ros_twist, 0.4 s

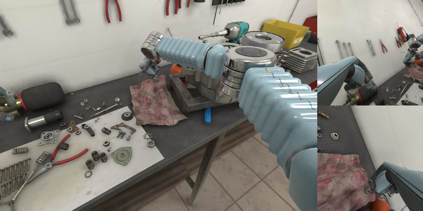R 750 -218 952, -8 -51 -85, 93 26 -24, 0, tips 17 75 126, 19 90 126, 7 69 67, -9 64 58, -22 62 51. L 512 224 1096, 37 -42 -83, -86 17 -47, 3, tips 17 -69 129, 16 -108 127, 7 -69 82, -10 -63 72, -20 -60 62. Head -19 41. Camera 126 -27 1357, 71 -24 -66, -32 -95 0

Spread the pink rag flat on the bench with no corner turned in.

right_twist: {linear: {x: 0.008, y: 0.001, z: 0.052}, angular: {x: -0.01, y: -0.22, z: 0.02}}
right_gripper: {position: 0.000}
right_thumb: {thumb_x: 0.000, thumb_y: 0.000, thumb_z: 0.000}
right_index: {index_x: 0.000, index_y: 0.000, index_z: 0.000}
right_middle: {middle_x: 0.000, middle_y: 0.000, middle_z: 0.000}
right_ring: {ring_x: 0.000, ring_y: 0.000, ring_z: 0.000}
right_little: {little_x: 0.000, little_y: 0.000, little_z: 0.000}
left_twist: {linear: {x: 0.000, y: 0.000, z: 0.000}, angular: {x: 0.00, y: 0.00, z: 0.00}}
left_gripper: {position: 0.003}
left_thumb: {thumb_x: 0.000, thumb_y: 0.000, thumb_z: 0.000}
left_index: {index_x: 0.000, index_y: 0.000, index_z: 0.000}
left_middle: {middle_x: 0.000, middle_y: 0.000, middle_z: 0.000}
left_ring: {ring_x: 0.000, ring_y: 0.000, ring_z: 0.000}
left_little: {little_x: 0.000, little_y: 0.000, little_z: 0.000}
head: {pan: 0.00, tilt: 0.00}
